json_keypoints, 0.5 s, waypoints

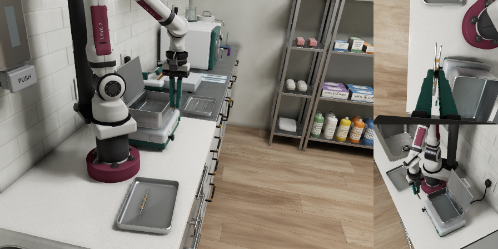R 214 -20 198, -1 -2 -100, -73 68 -1, 9. Camera -272 -819 587, 50 74 -44, 84 -54 5
{"arm": {"points": [215.1, -17.5, 317.7, 224.7, -30.0, 197.9, 203.6, -10.3, 197.6]}}

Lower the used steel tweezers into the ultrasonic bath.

{"arm": {"points": [225.4, 125.2, 293.8, 232.3, 118.2, 173.8, 218.0, 132.6, 173.8]}}
